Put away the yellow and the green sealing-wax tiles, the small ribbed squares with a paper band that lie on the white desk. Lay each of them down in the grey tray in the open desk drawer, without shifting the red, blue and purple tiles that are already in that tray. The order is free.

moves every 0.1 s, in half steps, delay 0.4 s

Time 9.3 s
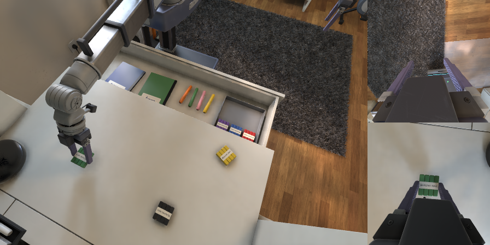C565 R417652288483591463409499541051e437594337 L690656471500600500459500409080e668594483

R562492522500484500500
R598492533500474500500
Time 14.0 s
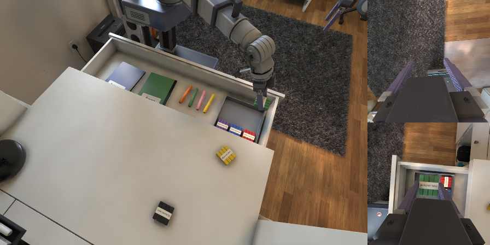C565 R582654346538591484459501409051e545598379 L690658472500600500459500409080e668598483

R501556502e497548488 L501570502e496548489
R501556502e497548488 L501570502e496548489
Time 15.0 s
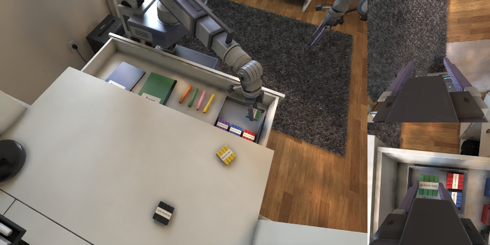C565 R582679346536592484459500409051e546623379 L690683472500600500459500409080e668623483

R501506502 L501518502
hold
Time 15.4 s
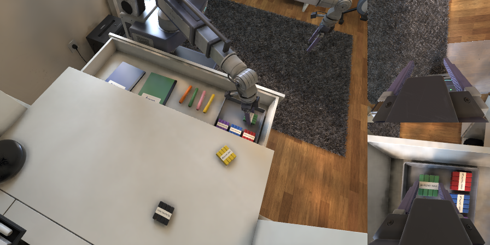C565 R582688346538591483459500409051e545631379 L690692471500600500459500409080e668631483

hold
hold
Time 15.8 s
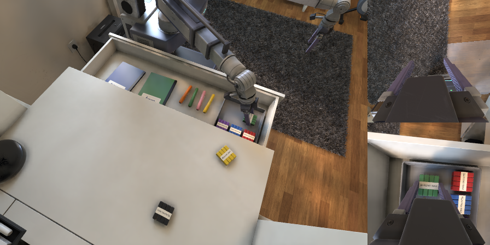C565 R582688346538591483459500409051e545631379 L690693471500600500459500409080e668631483

hold
hold
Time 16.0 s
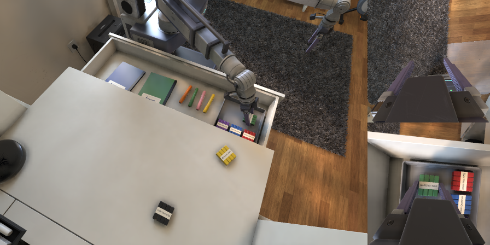C565 R582688346538591483459500409063e545631379 L690693471500600500459500409080e668631483

R501492502e497492488 L500500500e495492491
R501478502e497478488 L501488502e495478491
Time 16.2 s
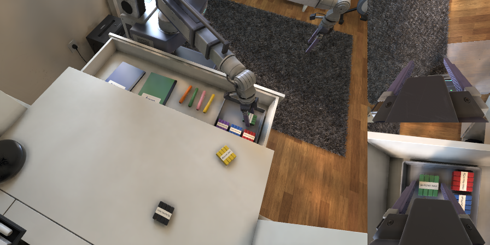C565 R582688346538591483459500409066e545631379 L690693472500600500459500409080e668631483

R501462502e497464488 L501472502e495464491
R500450500e494456490 L499460503e495456491
R500438500e490452492 L498448501e494452490
R499438503e490450492 L498448501e494450490
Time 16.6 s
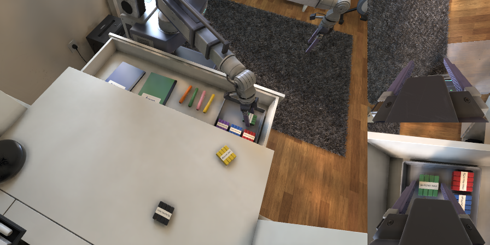C565 R582687346538591483459500409066e545630379 L690692471500600500459500409080e668630483

R499440503e493452492 L501448502e497452490
R501440502e494452490 L501446502e497452490
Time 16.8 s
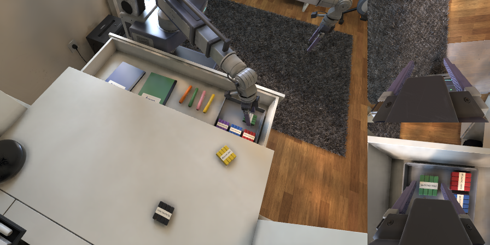C565 R582683346538591483459500409066e545625379 L690688472500600500459500409080e668625483

R501440502e496452489 L501446502e497452490
R501440502e496452489 L500446500e496452489
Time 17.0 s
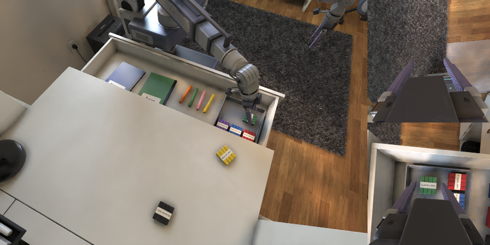C565 R582678346539591483459500409066e544620380 L690683471500600500459500409080e668620483

R501442502e496452489 L501448502e496452489
R501442502e497452488 L501448502e496452489
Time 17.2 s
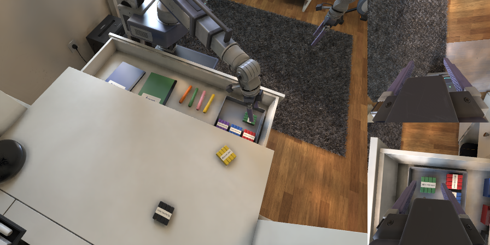C565 R582673346539590483459500409066e544615380 L690678472500600500459500409080e668615483

R501442502e497452488 L499448503e494452490
R501446502e499452487 L499452503e494452490
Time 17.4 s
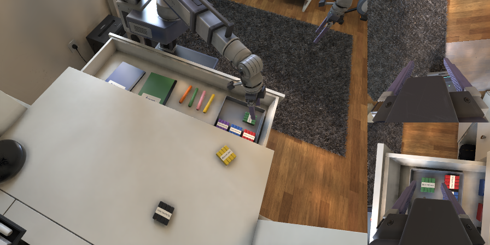C565 R582668346539590482459500409066e544610380 L690673471500600500459500409080e668610483

R500454500e503452485 L501462502e494452490
R500470500e503468485 L501476502e496468489
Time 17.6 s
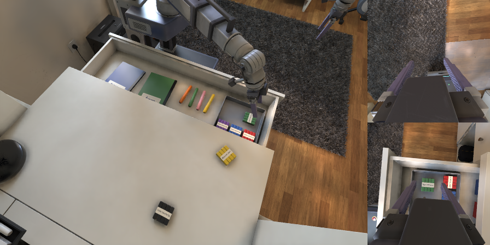C565 R582663346539590483459500409066e544605380 L690668471500600500459500409080e668605483

hold
hold
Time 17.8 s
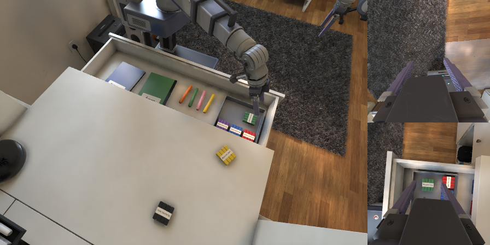C565 R582658346539590483459500409066e545600380 L690663472500600500459500409080e668600483

hold
hold
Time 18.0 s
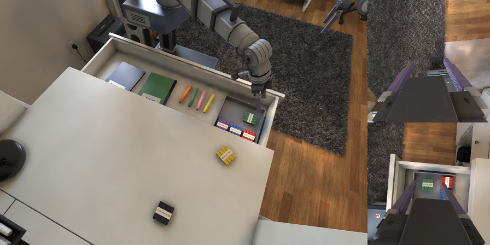C565 R582654346538591483459500409066e545596379 L690658472500600500459500409080e668596483

R482498481500506500514
R463500452500512500500
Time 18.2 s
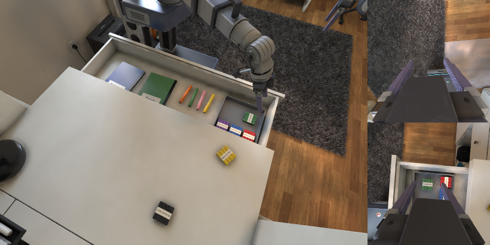C565 R582653346538591483459500409066e545596379 L690657472500600500459500409080e668596483

R441500423500518500500
R431500411500522500500
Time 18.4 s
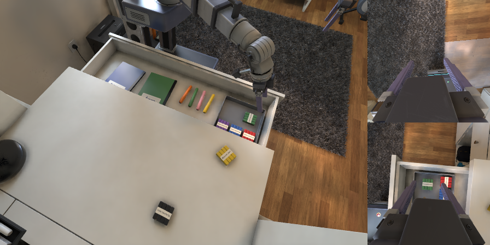C565 R582653346538591483459500409066e545596379 L690657472500600500459500409080e668596483

R423498401500524500500
R422498400499526503500
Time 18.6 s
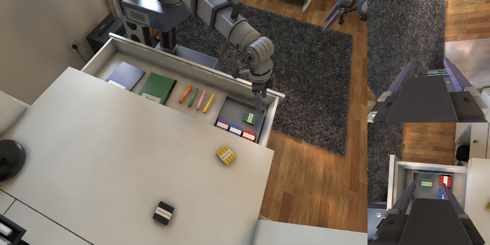C565 R578653342537591482455500411066e543596376 L690657472500600500459500409080e668596483

R423498401499524503500
R424498403498524501500
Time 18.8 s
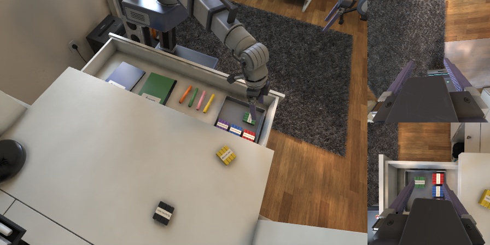C565 R572653333536591480449501414080e539596370 L690657472500600500459500409080e668596483

R423498401500524500500
R427498404500524500500
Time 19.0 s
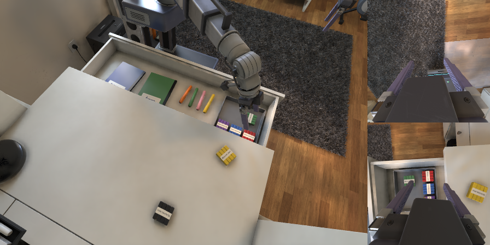C565 R564653323534591477442501419080e534596362 L690657472500600500459500409080e668596483

R439496420498520501500
R454496441498516501500
